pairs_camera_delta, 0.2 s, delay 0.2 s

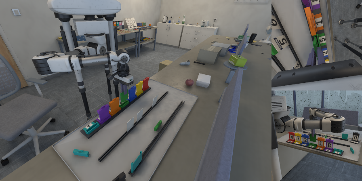R -72 9 769, -2 82 57, -79 -36 49, 7. Base. Camera 567, 2 -83 -56

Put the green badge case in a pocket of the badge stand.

position x=-1 y=+9 z=+9 rotation rx=+0.2 ry=+0.2 rz=+0.3 grip=-3 | base forward=+0 left=+0 turn_left=+0.0
